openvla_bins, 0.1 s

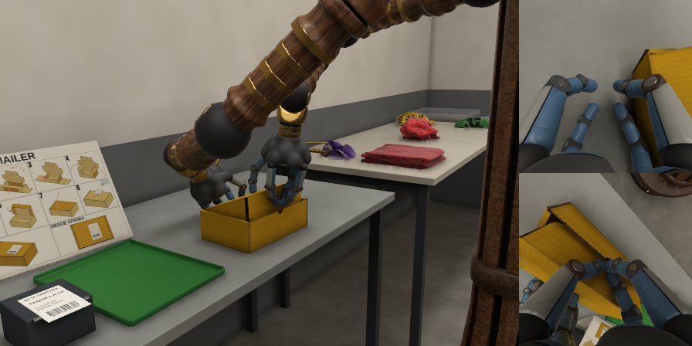R 55 70 1272, -12 93 34, -64 19 -75, 6, tips 0 -12 180, 11 0 179, 0 13 179, -93 1 179. L -86 99 1479, 48 52 70, 84 -50 -20, 44, tips 0 32 179, 32 0 179, 0 -32 179, -32 0 179. Base. Camera 1255, -2 -97 -23

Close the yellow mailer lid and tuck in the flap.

128 128 128 128 128 128 5 128 128 128 128 128 128 128 128 128 127 127 128 128 128 128 128 128 128 58 128 128 128 128 128 128 128 128 128 128 128 128 128 128 128
